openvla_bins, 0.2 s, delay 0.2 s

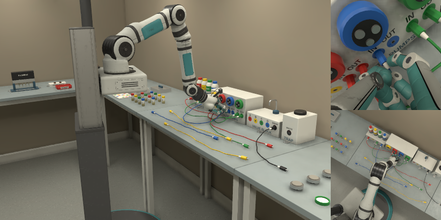R 336 8 1872, 79 49 37, -53 85 -1, 20, tips 0 30 91, 16 -5 147, -4 -9 128, 7 -12 110, -15 -4 147. Base. Camera 578, -3 -96 -27

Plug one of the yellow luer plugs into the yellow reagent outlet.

112 119 118 106 119 134 50 128 128 128 128 128 128 128 128 128 128 128 128 128 128 128 128 128 128
